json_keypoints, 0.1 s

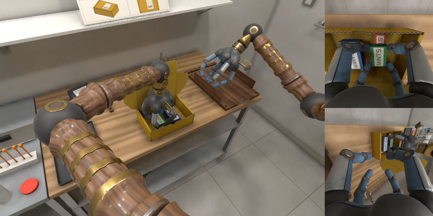R 701 -281 1043, 0 71 -70, 71 50 50, 64, tips 0 -42 179, 42 0 179, 0 42 179, -42 0 178. L 700 6 900, 0 0 -100, -71 70 0, 69, tips 0 45 178, 45 -2 178, 1 -44 179, -45 2 179. Base. Camera 164 308 1607, 60 -36 -72, -49 -87 3
{"right": {"points": [700.7, -366.7, 1127.6, 671.0, -302.3, 1022.0, 730.5, -260.6, 1064.2], "thumb": [0.0, -41.6, 178.6], "index": [41.8, -0.1, 178.6], "middle": [0.5, 42.0, 178.7], "ring": [-42.1, 0.1, 178.4]}, "left": {"points": [700.2, 6.5, 1020.4, 668.2, 37.6, 900.4, 732.1, -25.1, 900.5], "thumb": [0.0, 44.7, 178.2], "index": [45.0, -2.0, 177.8], "middle": [1.5, -44.3, 178.7], "ring": [-44.6, 2.0, 178.6]}, "base": [0.0, 0.0, 0.000]}

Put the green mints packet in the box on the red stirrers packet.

{"right": {"points": [700.9, -366.8, 1127.6, 671.1, -302.5, 1021.9, 730.8, -260.6, 1064.3], "thumb": [0.0, -42.2, 178.5], "index": [41.9, -0.1, 178.6], "middle": [0.4, 42.2, 178.7], "ring": [-42.2, 0.2, 178.4]}, "left": {"points": [699.2, 7.4, 1052.3, 666.0, 40.1, 932.2, 733.2, -25.7, 932.5], "thumb": [0.0, 47.7, 178.2], "index": [46.4, -0.9, 177.7], "middle": [0.5, -47.3, 178.7], "ring": [-47.6, 1.0, 178.6]}, "base": [-0.1, 0.0, 0.000]}
